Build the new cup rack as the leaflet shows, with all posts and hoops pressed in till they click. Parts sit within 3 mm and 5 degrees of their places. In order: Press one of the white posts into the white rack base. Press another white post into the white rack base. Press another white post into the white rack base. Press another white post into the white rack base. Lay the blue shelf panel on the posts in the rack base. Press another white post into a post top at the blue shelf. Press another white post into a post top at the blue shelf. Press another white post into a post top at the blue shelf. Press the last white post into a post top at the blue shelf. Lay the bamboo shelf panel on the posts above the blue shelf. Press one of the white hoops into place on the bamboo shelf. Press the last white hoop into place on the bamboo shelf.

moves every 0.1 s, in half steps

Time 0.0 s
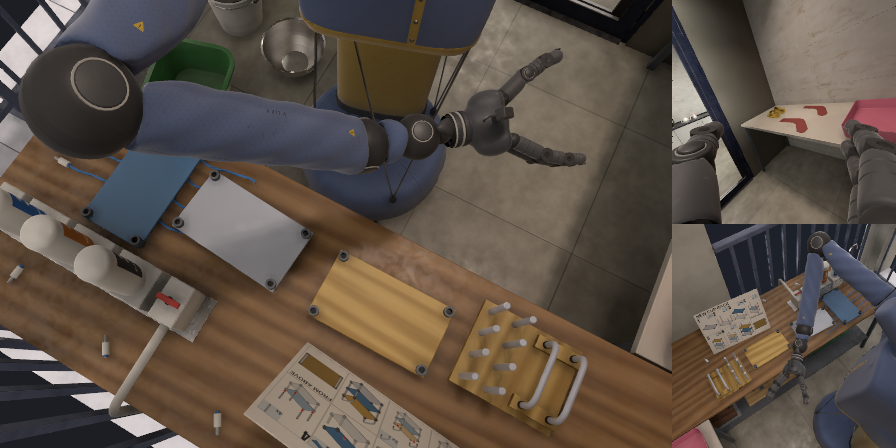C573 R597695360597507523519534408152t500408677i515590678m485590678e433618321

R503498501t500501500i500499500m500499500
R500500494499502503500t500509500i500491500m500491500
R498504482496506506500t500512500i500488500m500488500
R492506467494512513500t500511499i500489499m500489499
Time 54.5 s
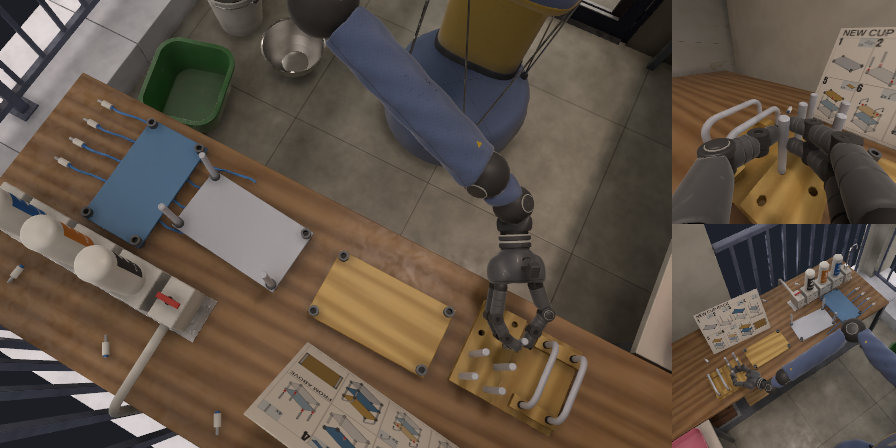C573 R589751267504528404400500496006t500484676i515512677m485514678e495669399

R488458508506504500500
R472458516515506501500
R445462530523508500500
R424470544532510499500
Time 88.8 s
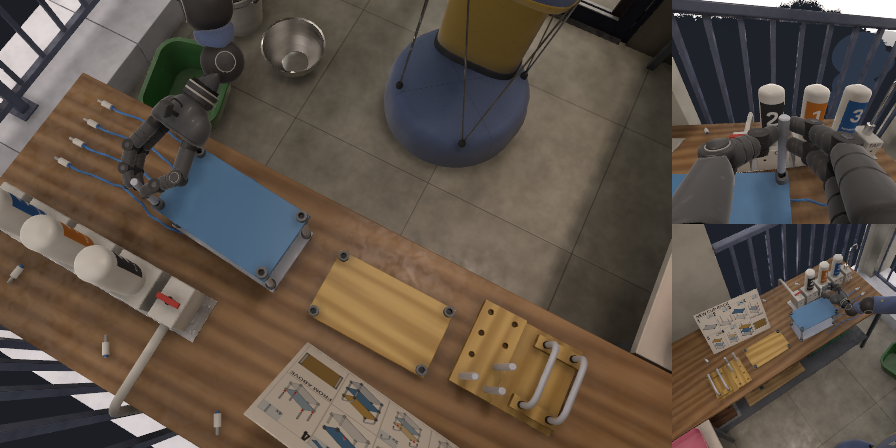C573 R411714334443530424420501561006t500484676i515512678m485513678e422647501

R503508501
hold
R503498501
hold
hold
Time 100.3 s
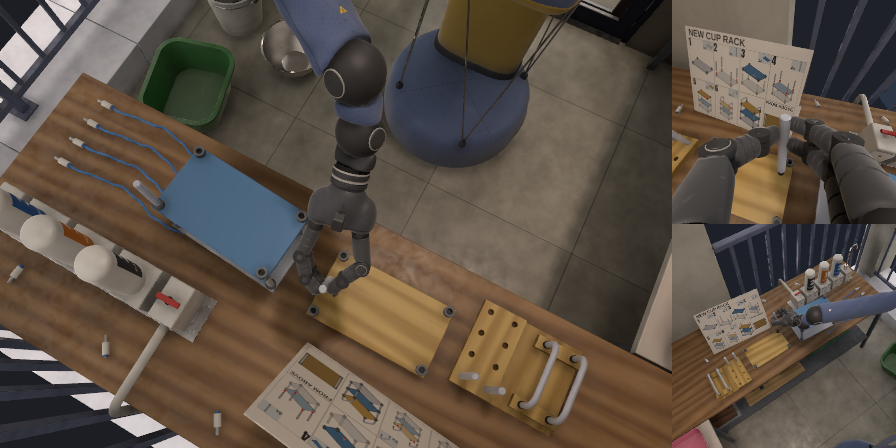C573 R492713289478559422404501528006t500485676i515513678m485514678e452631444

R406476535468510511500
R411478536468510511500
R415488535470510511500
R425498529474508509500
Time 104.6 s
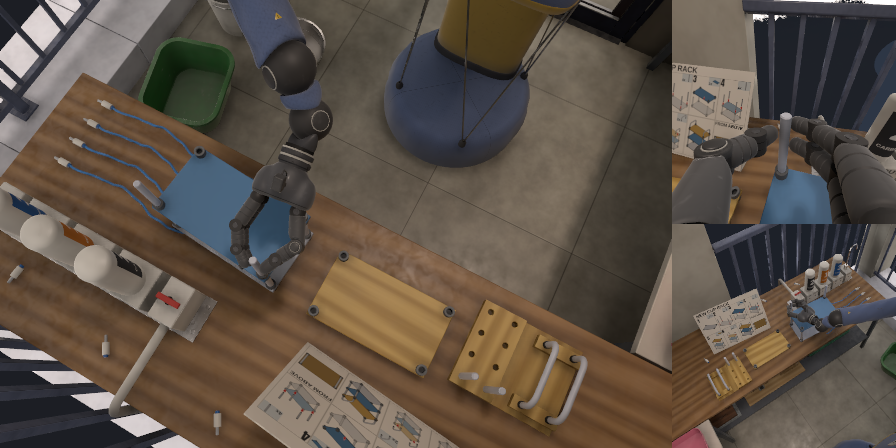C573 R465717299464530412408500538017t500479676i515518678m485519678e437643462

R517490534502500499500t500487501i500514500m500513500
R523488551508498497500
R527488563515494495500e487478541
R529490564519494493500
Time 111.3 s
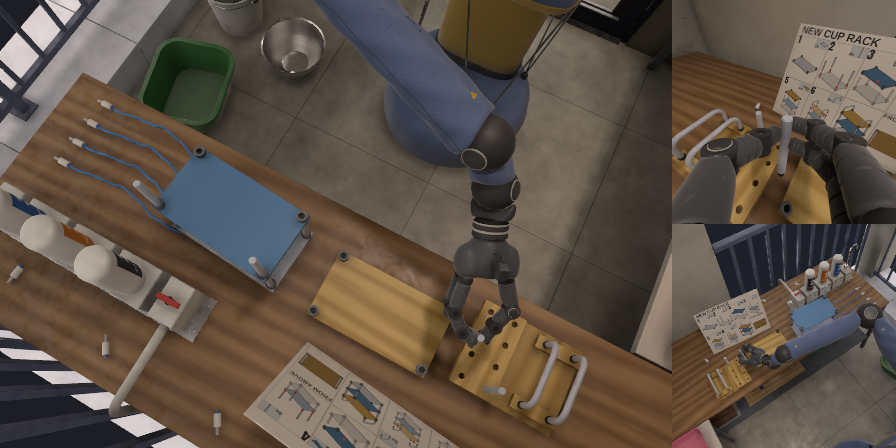C573 R562728271495554416400500505006t500487676i515515677m485516678e485644409

R449454578533514499500
R434464572523514498500
R425470569513512500500
R419478565504512501500
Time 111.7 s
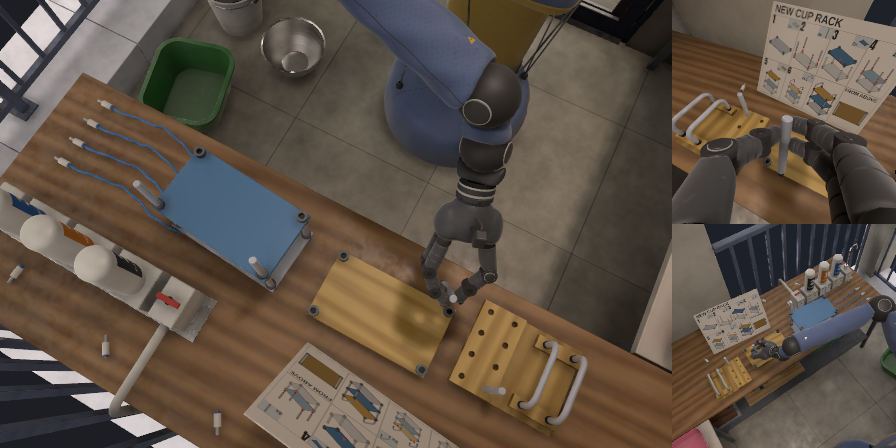C573 R549721287489566426401500514006t500487676i515515677m485516678e476635418

R418482561503512501500
R415484558503512501500
R414484556503512501500
R413488554503512501500e446488557
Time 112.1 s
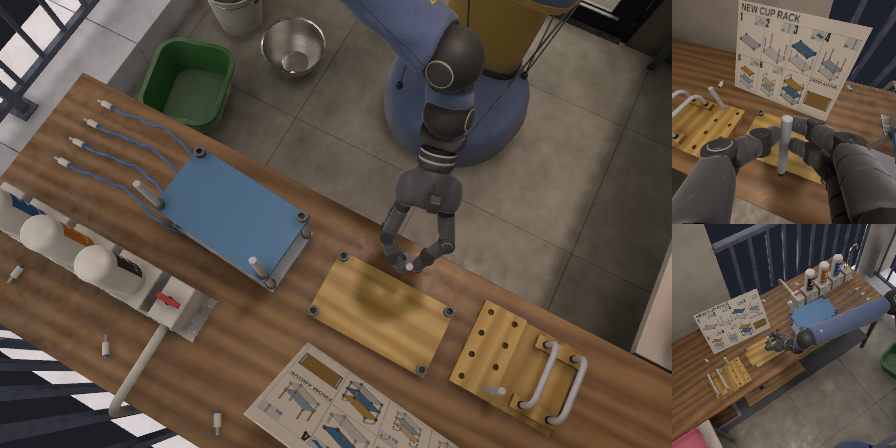C573 R530717300483567428403500522006t500487676i515515677m485516678e464632430

R413488554501512502500e449488559
R411486555501512502500
R411486555502512499500
R413484554502512499500
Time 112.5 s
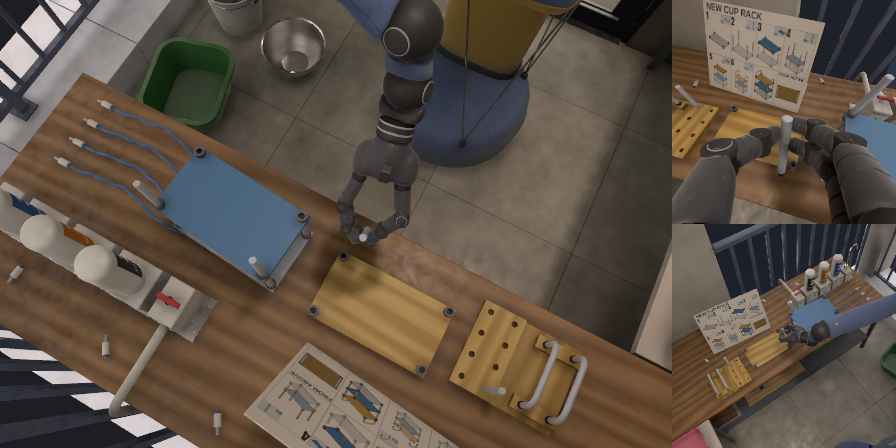C573 R510715312477567429405499530006t500487676i515515677m485516678e453630444

R413484554501512502500
R413484554501512502500e456498567
R415486554501512502500e455498571
R413484554501512502500e456502573
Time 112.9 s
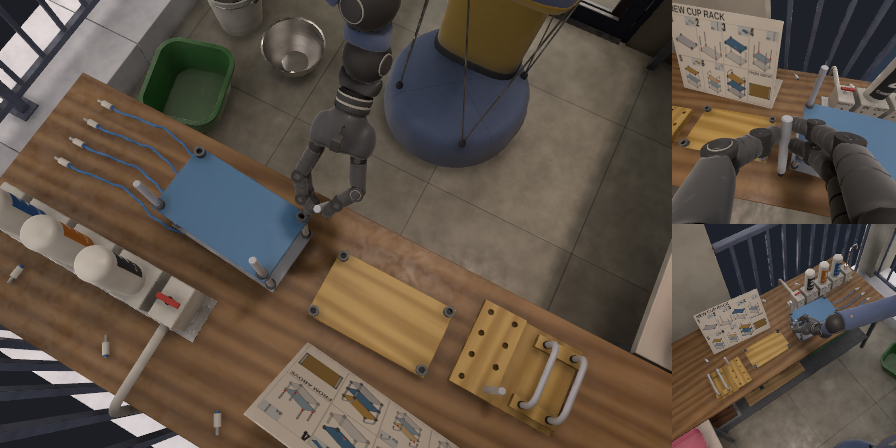C573 R491712324471567432408499538006t500487676i515515677m485516678e443629459

R411484555502512499500e458508572
R413484554502510499500e460508574
R415486554501510502500e463510575
R415486554495512504500e464516577
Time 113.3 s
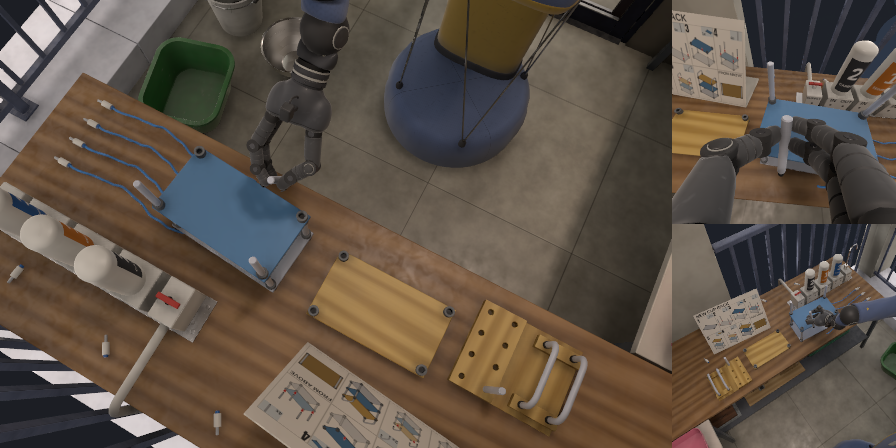C573 R471709336466567434411499545006t500487676i515515677m485516678e434630476

R415486554489512506500e462524579
R412488557481512513500e459532589
R414490556476512517500
R414494556473512518500
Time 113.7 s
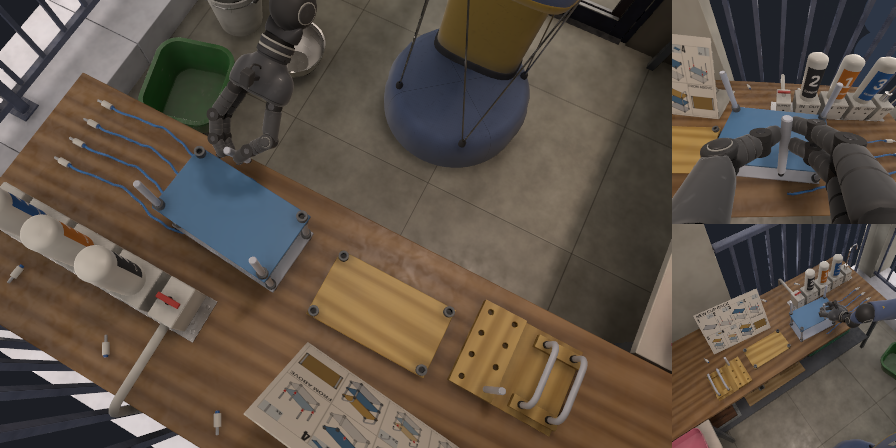C573 R451707348455556430415498553006t500487676i515515677m485516678e427636495

R416498556471510519500
R421504552473510518500e467570603
R433510543476510517500t500529484m500474488e476564593
R457518528481506513500e482554570
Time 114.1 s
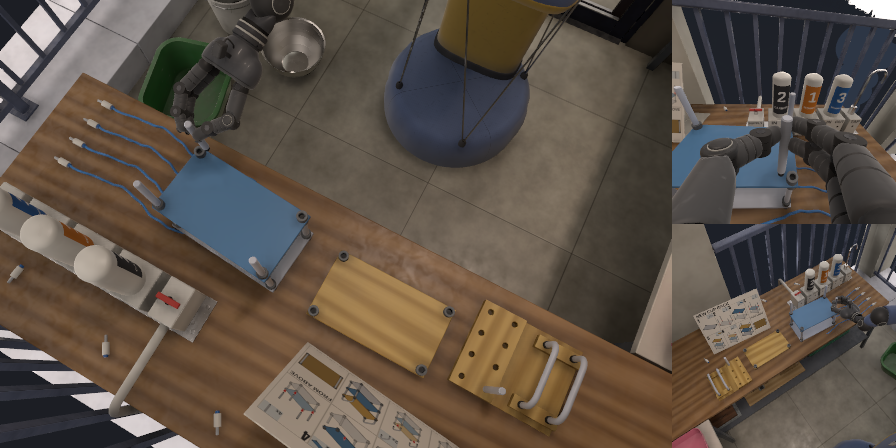C573 R433708359443535426420498560006t500487676i515515677m485516678e420649515

R480522516488504508500e490542544
R496512506e495526523
R503502501
hold
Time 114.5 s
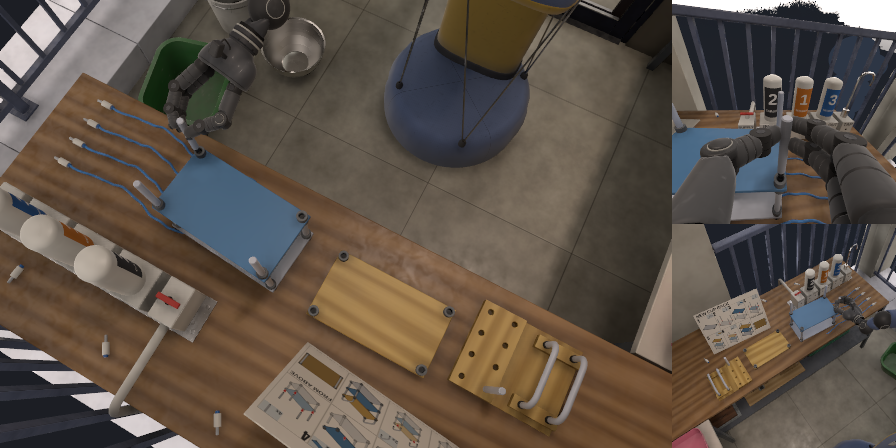C573 R430711362441529425421498562006t500486676i515515677m485516678e419654520

hold
hold
hold
R504494501
hold
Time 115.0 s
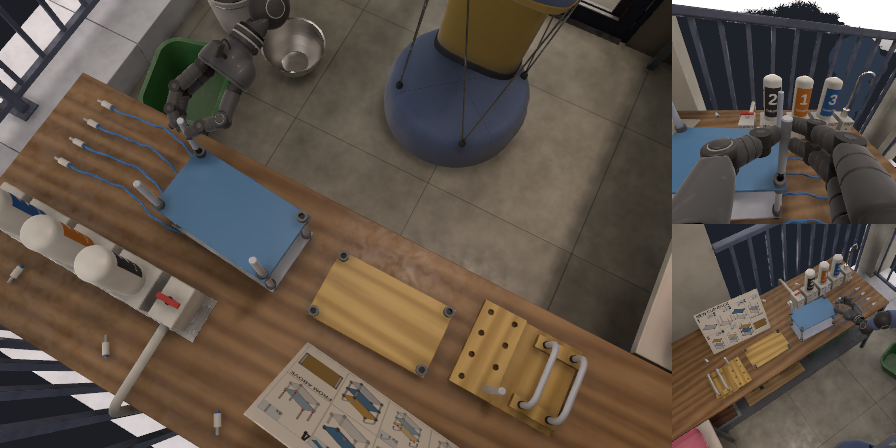C573 R430711362441529425421498561006t500486676i515515677m485516678e419654520

hold
R504496501
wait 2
R504498499
R504502499502500499500
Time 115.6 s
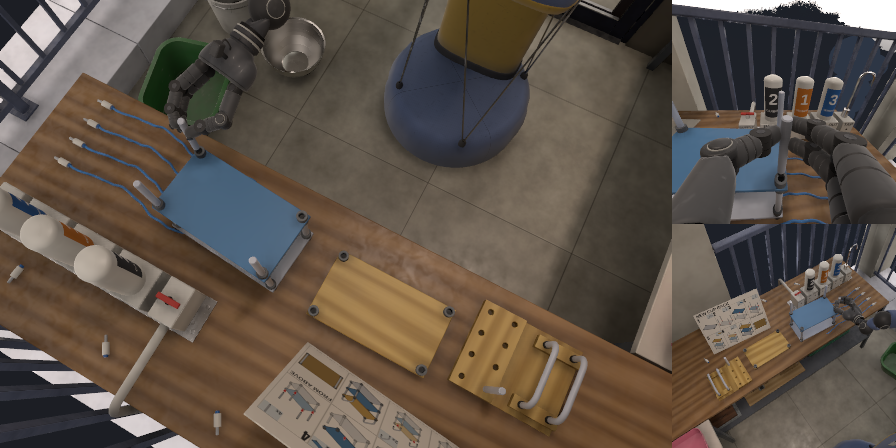C573 R430711361441530425421498561006t500486676i515515677m485516678e419654520

R504506499
R504508501
R504510501
R503510501
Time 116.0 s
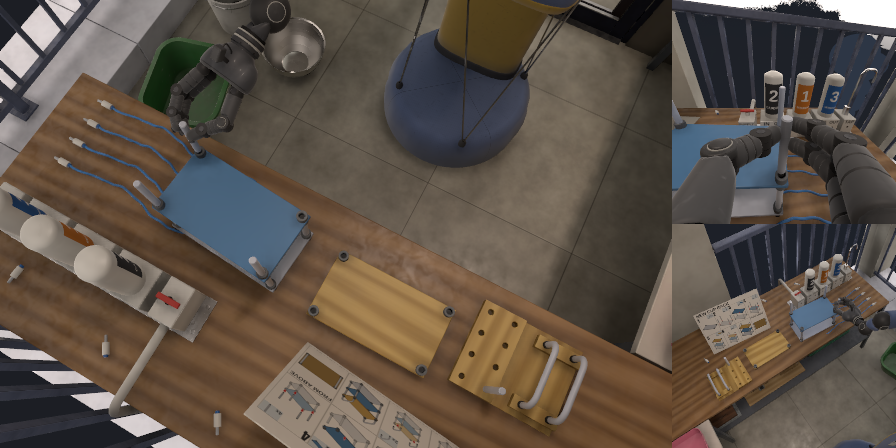C573 R430714361441530425421498561006t500486676i515515677m485516678e419655519

R503504501
hold
hold
R504504501
R504512501
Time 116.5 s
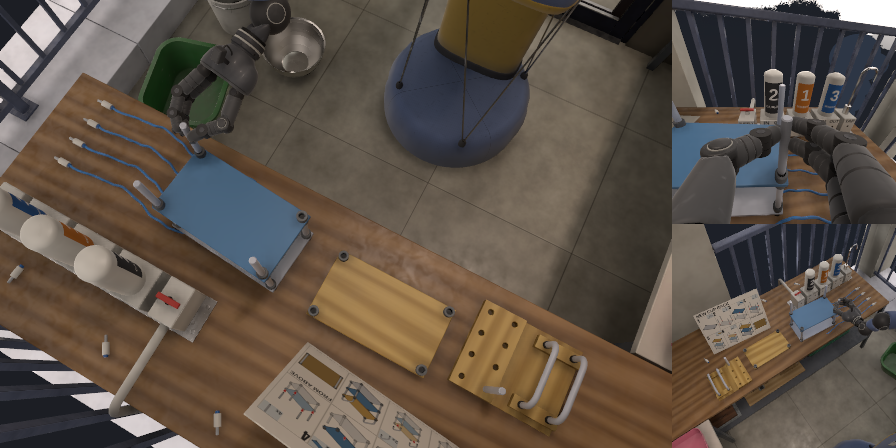C573 R430715361441530425421498561006t500486676i515515677m485516678e419656519

R503518501
R503520501
R503524501
R504526499t500530483i500476489m500475489
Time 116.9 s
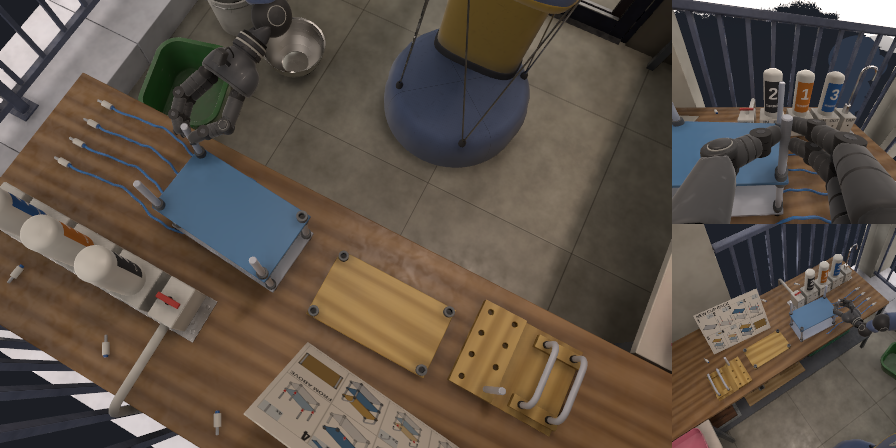C573 R430717362441529425421498562006t500487676i515515677m485516678e418657519

hold
R502526499
hold
hold
R502510499t500516493i500487495m500487495
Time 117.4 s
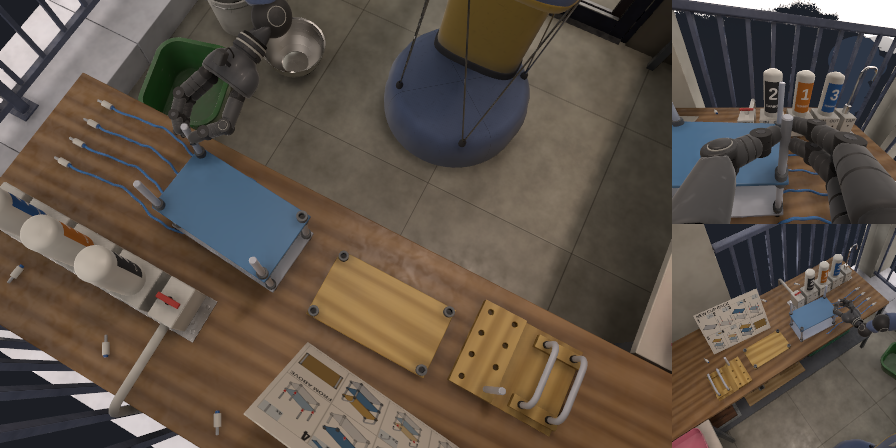C573 R430717361440529425421498562006t500487675i515515677m485516678e418657519

R502496499t500499500i500499500m500499500
R504494501t500499500i500501500m500501500
R504494501t500498500i500502500m500502500
Rt500497500i500503500m500503500
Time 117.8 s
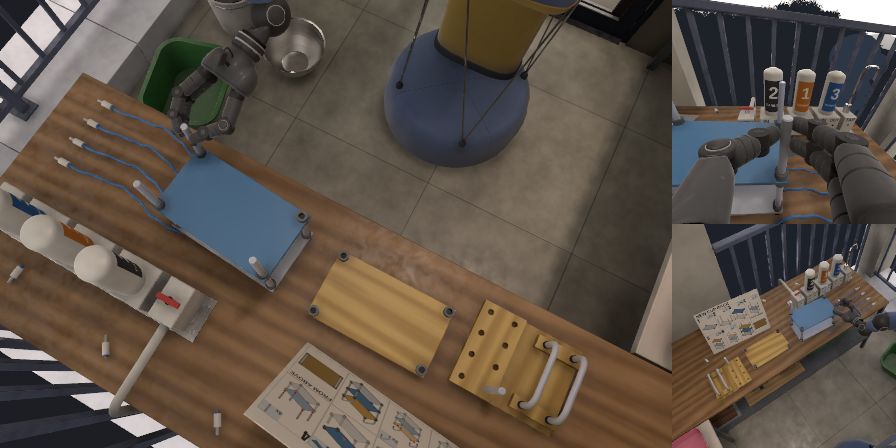C573 R430717361441530425421498561011t500484676i515517678m485518678e418657519

R508494504t500491500i500508500m500508500
R516492515t500483501i500514500m500516500
R525490529502500499500m500512500e501492515
R537488544507498495500m500506500
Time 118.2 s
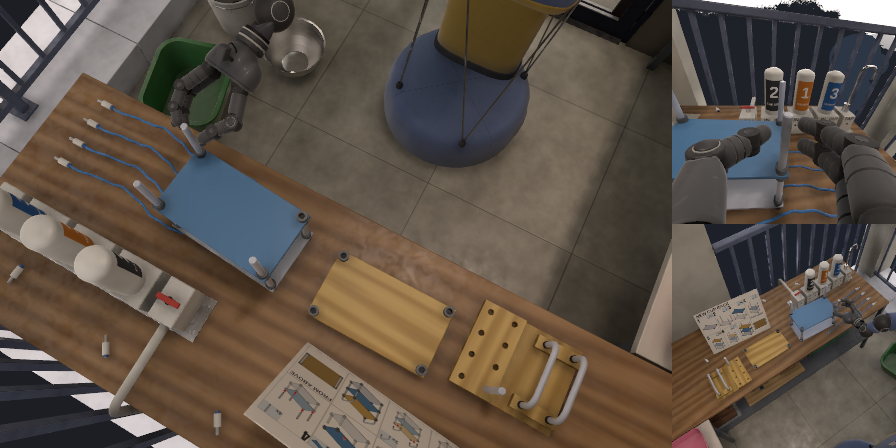C573 R433716364441531425421498561038t500470677i515529678m485531678e419656521

R545488554513496489500m500501500
R545490556517494488500
R544494546519494487500i500501500
R555502518521494486500e509458471
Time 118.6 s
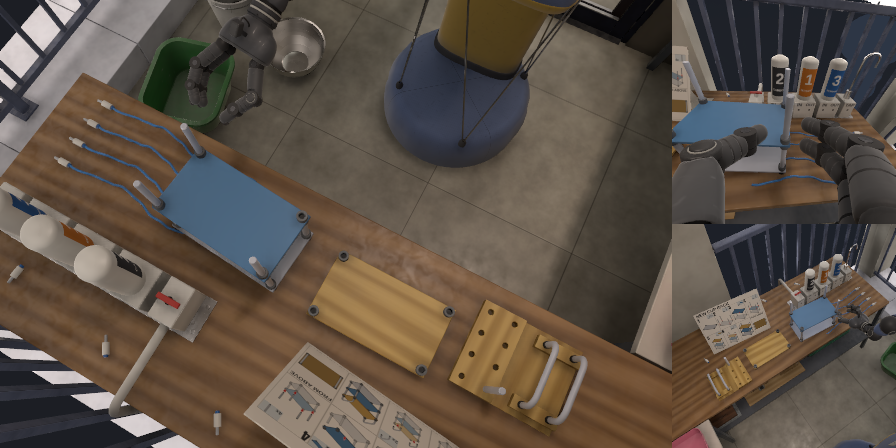C573 R442715375448543426418499557043t500467677i515532678m485532678e419652524

R567508487522494486500
R581512458526494484500
R587514446528492484500e528446388
R589516439525490487500e529458392
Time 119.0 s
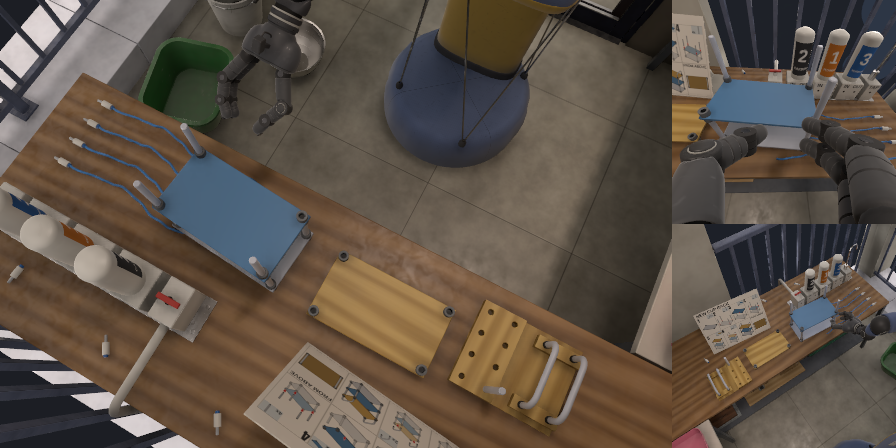C573 R458718368458561432415499552043t500467677i515532678m485532678e424640504

R583516436518490491500e529474398
R583518434511490494500e529488403
R584518432503488497500e529494413
R583518434500488500500e528504418
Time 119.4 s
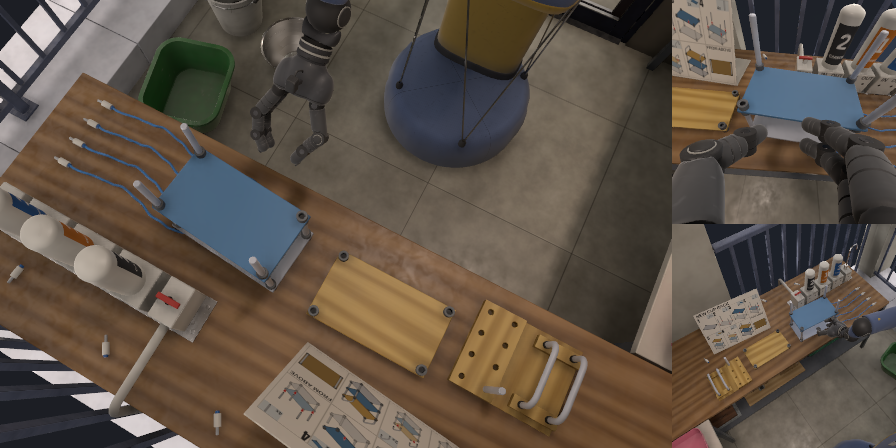C573 R476723354466568435411499545043t500467677i515532678m485532678e431634482

R585518434500488500500e530510417
R582520432500488500500e531514419
R582518432497488499500e534514422
R583520434497490499500
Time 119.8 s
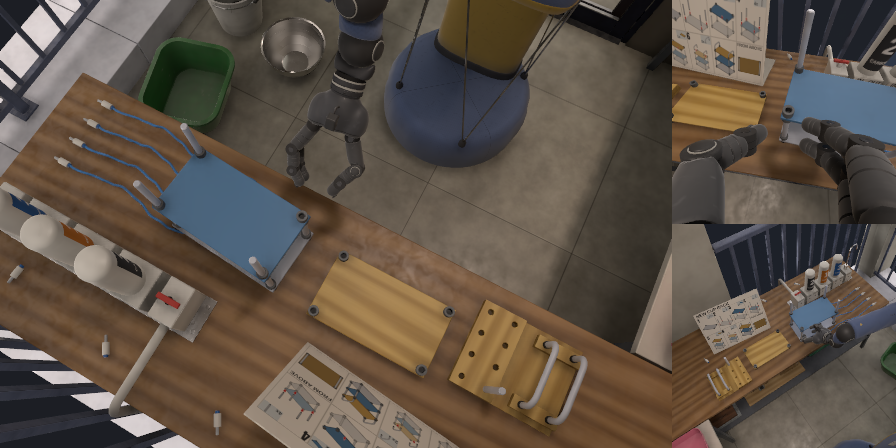C573 R493728338472568433407499538043t500467677i515532678m485532678e439635463

R582518432498490501500
R582518432500488500500
R584518432499488498500e540520433
R581520435497488499500e541518437
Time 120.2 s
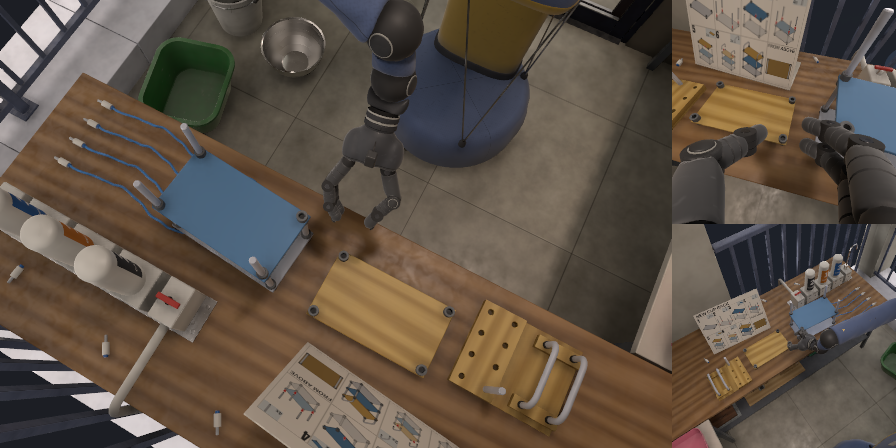C573 R511733323477569431405499531043t500467677i515532678m485532678e449638445

R581518435498488501500e543524436
R582518432498488501500e545528435
R584520432499488498500e549528436
R580518433499490498500
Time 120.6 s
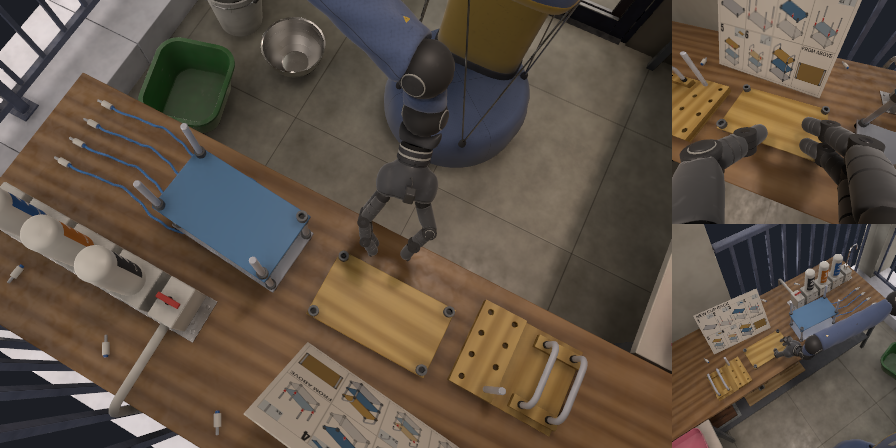C573 R528738308483568429403499523043t500467677i515532678m485532678e460642430

R581518435498488501500
R583520434498488501500
R582518432497488499500
R580520433494488500500
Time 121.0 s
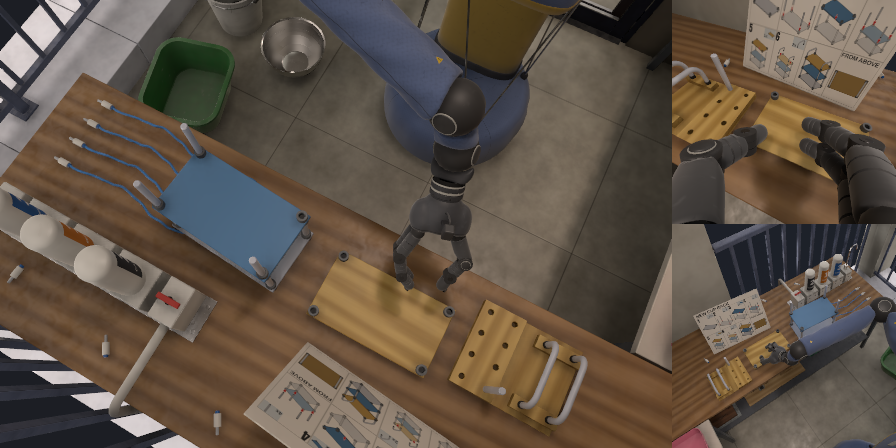C573 R545742293489568428401499515043t500467677i515532678m485532678e472647418

R580520433485488501500
R580520431475490501500e543540461
R575520431467490501500e540544464
R572518428465488502500
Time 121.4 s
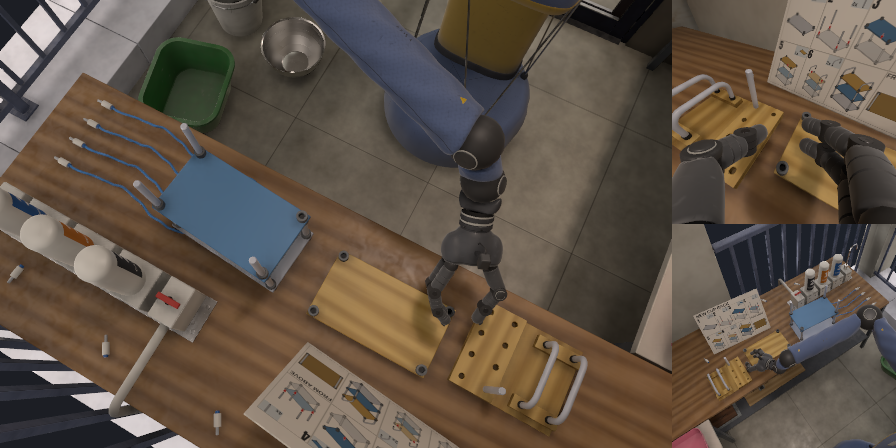C573 R562747277494556418400500507043t500467677i515532678m485532678e483655408

R569520425464488500500
R557516422464488500500
R546514426466490499500
R528504441474492499500
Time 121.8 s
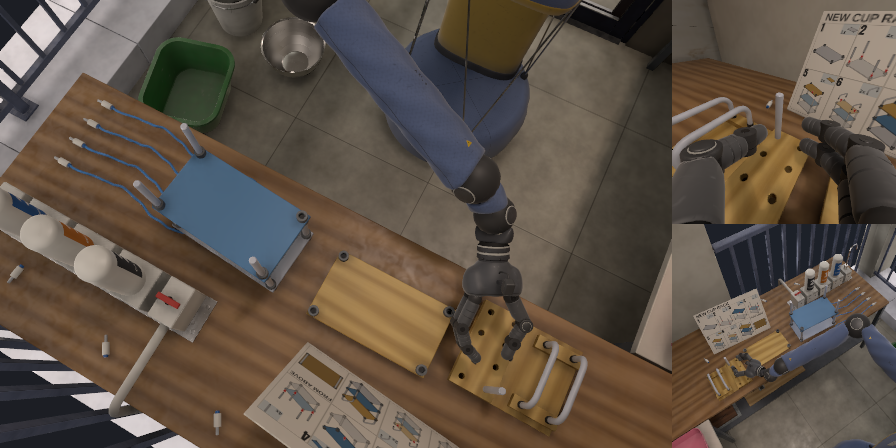C573 R575751260500536407400500500043t500467677i515532678m485532678e494663400

R513500459480494499500
R503498480
R500498494496498499500
hold
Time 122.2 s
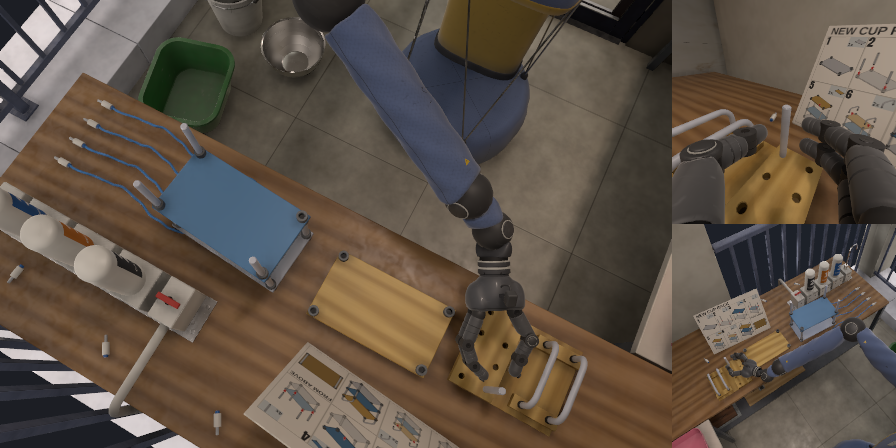C573 R577751254503528404400500497043t500467677i515532678m485532678e498664398

hold
hold
hold
R501500502
R499500503
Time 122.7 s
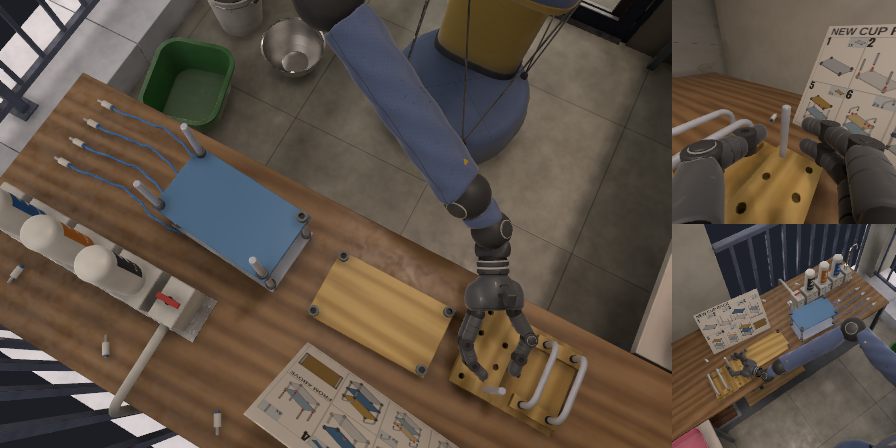C573 R576751254503527404400500497043t500467677i515532678m485532678e498664398

R501500502
hold
hold
hold
R503498490t500505500i500495500m500495500
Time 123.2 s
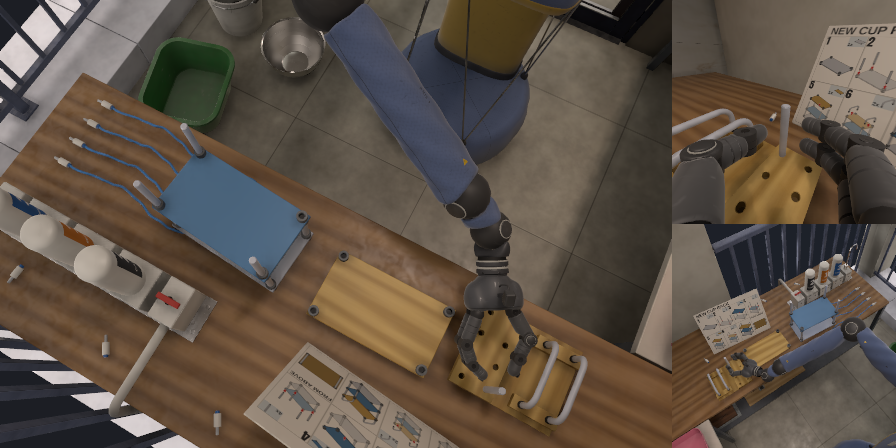C573 R576751254503527404400500497043t500467677i515532678m485532678e498664398

R503500478
R504500469t500505500i500495500m500495500
R503500467t500505500i500495500m500495500
R503498473t500505500i500495500m500495500
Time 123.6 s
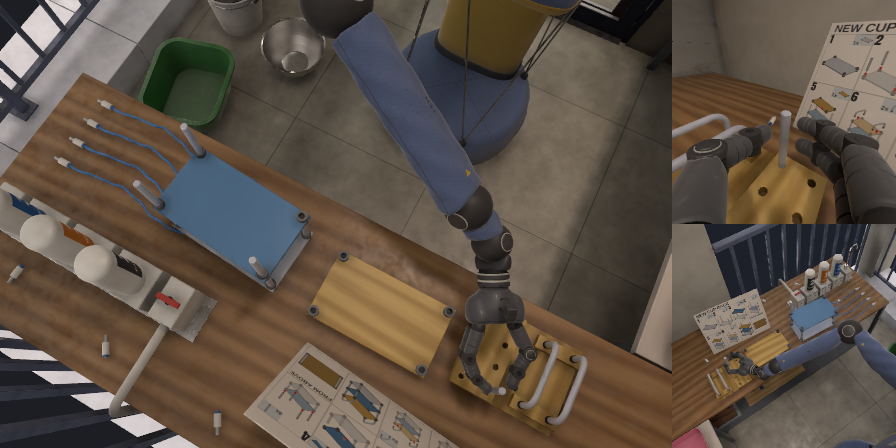C573 R577752247503528404400500497029t500474677i515526678m485526678e501667396

R502498482t500505500i500495500m500495500
R503498490t500505500i500495500m500495500
Rt500505500i500495500m500495500
Rt500505500i500495500m500495500
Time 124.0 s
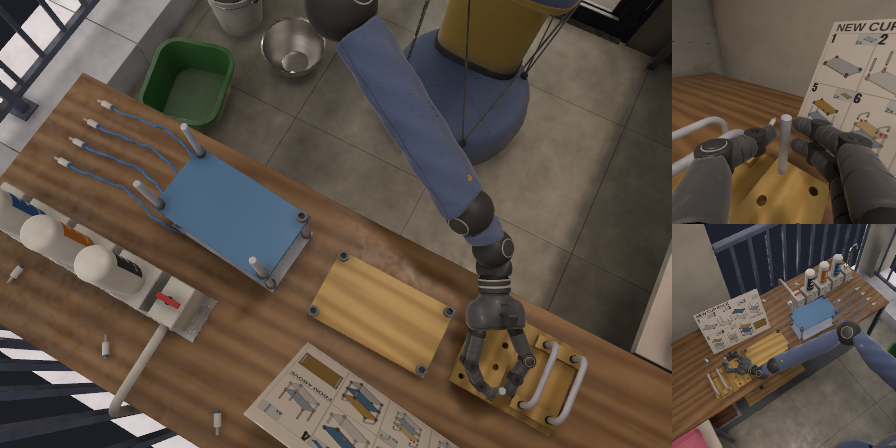C573 R577752245503527404400500497017t500480677i515520678m485520678e503668396

Rt500505500i500495500m500495500
Rt500505500i500495500m500495500
Rt500505500i500495500m500495500
Rt500502499i500499499m500499499
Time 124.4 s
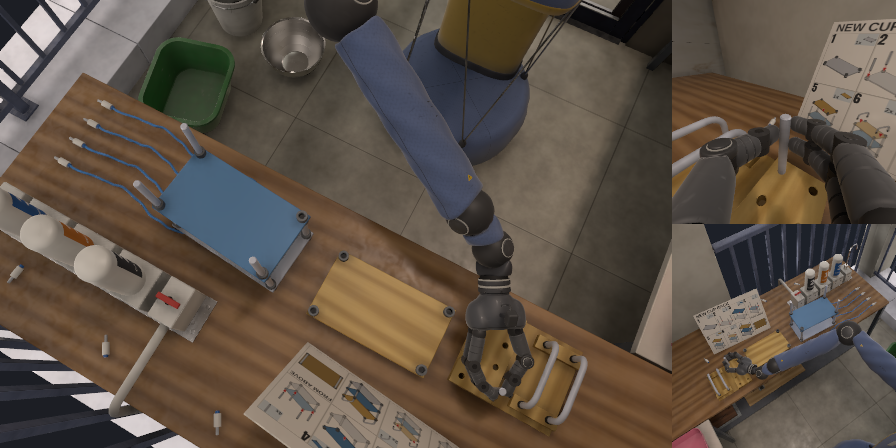C573 R577752245503527404400500497010t500483678i515516679m485516679e503668396

Rt500513494i500490496m500490496
Rt500525487i500481491m500481491
Rt500532482i500475488m500474488
Rt500530483
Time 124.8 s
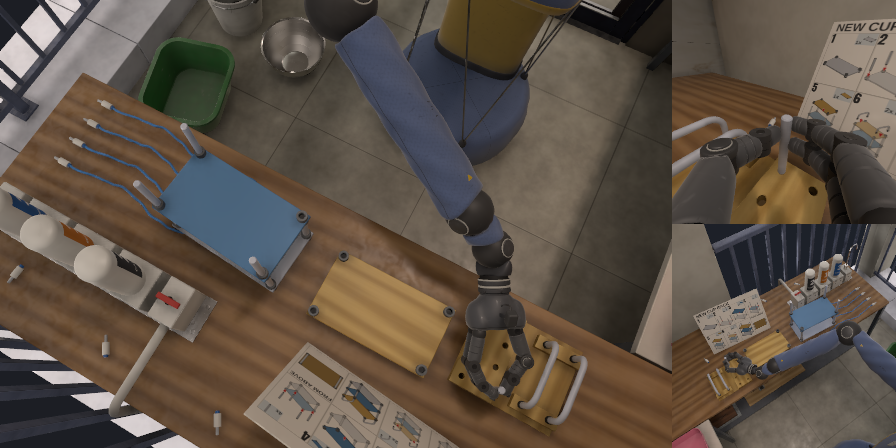C573 R577752245503527404400500497006t500486676i515515678m485516678e503668396

Ri500475488m500474488
hold
hold
hold
R503496501
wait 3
R503482501
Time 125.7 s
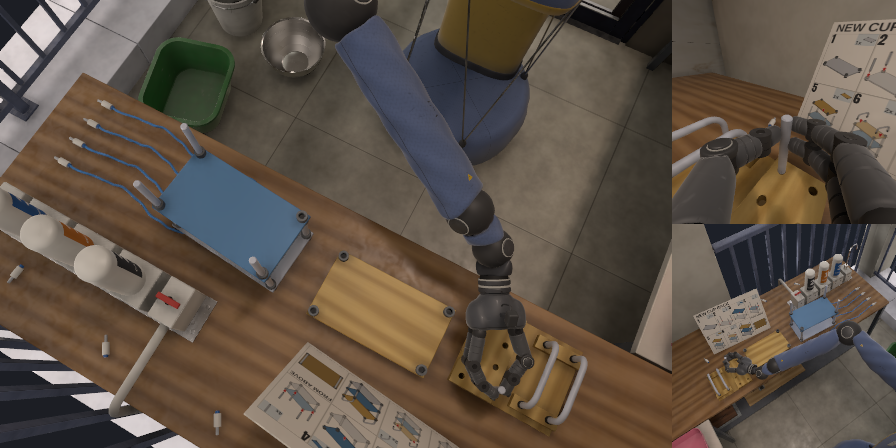C573 R577752245503527404400500497006t500486675i515515678m485516678e503667396

R501466502
R491452510507502502500
R480448522515504501500
R458446538523508500500
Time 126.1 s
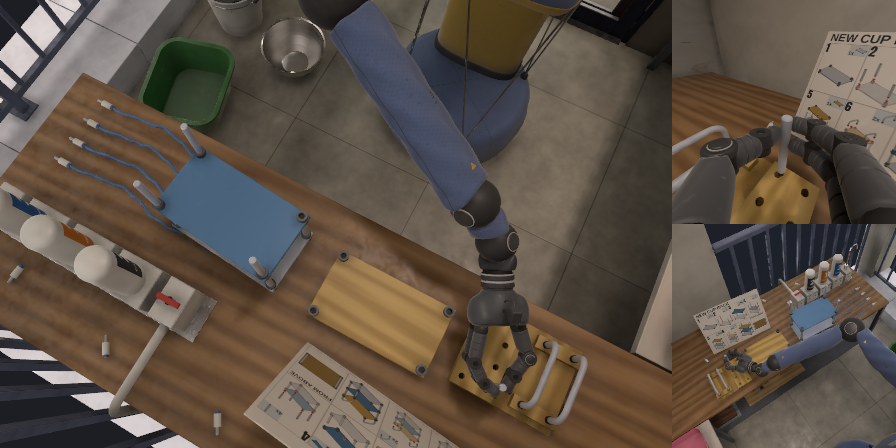C573 R574744247502532405400500498006t500486675i515515678m485516678e499661398

R440448551530508500500
R430452561534510501500
R427456564536510500500
R427460564536510500500
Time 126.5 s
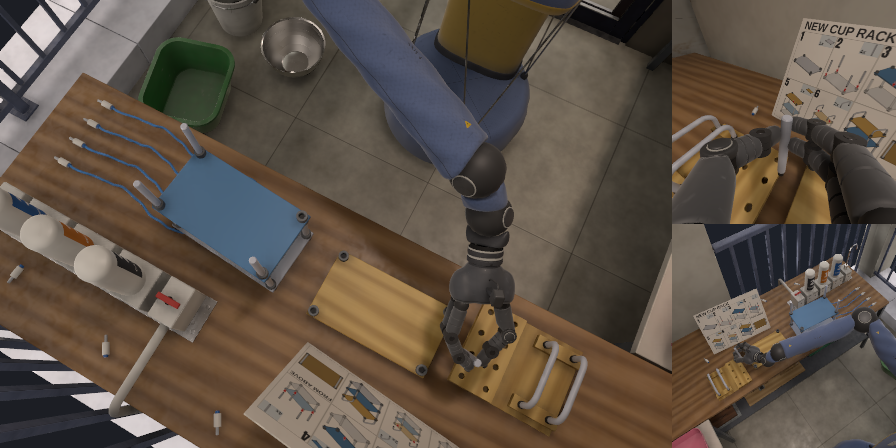C573 R560734260496552415400500504006t500486675i515515678m485516678e488650406

R424460566532510499500
R424464566522510501500
R424468567509510501500
R424468567503510501500
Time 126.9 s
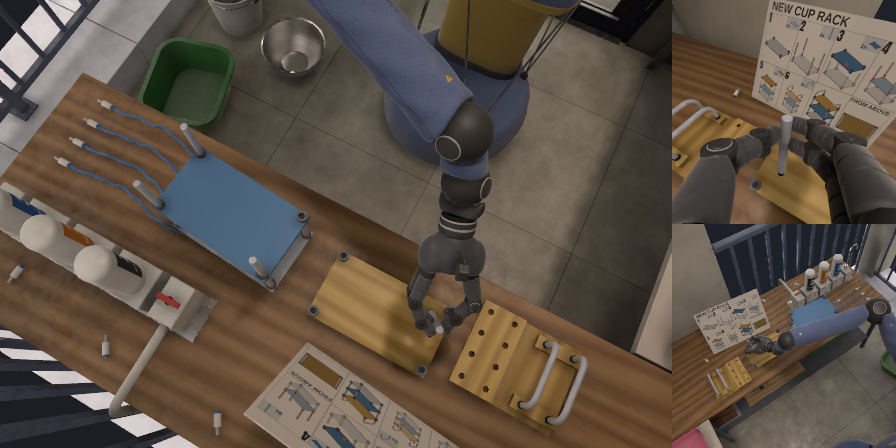C573 R543727275491564424401500511006t500486675i515515678m485516678e477641416

R426470567503510501500
R426468567503510501500
R424468567503510501500
R424470567502508499500
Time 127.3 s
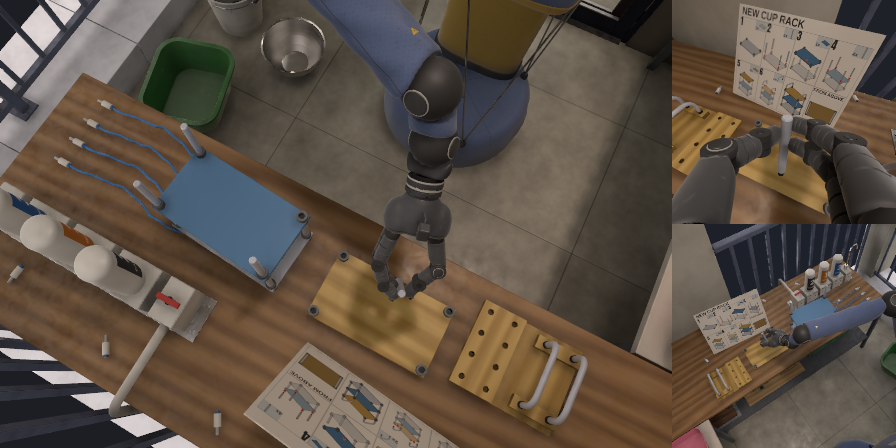C573 R527720289486565425402499518006t500486675i515515678m485516678e464636429

R424470567500508500500e446480564
R424470567497510503500
R427468569492510503500
R427470569482510504500
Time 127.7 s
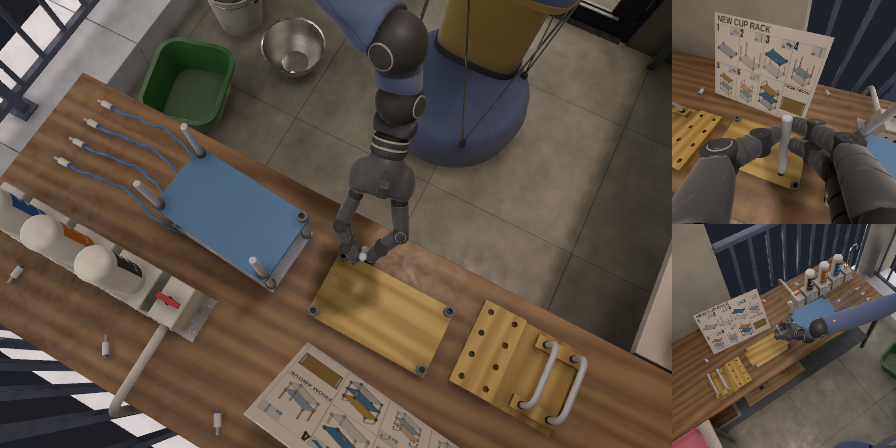C573 R510714304481562424403499524006t500486675i515515678m485516678e452632444

R425474569473510508500
R425478569470510511500t500528485i500474488e432526590
R425480569468508511500e436530593
R433490562472508510500
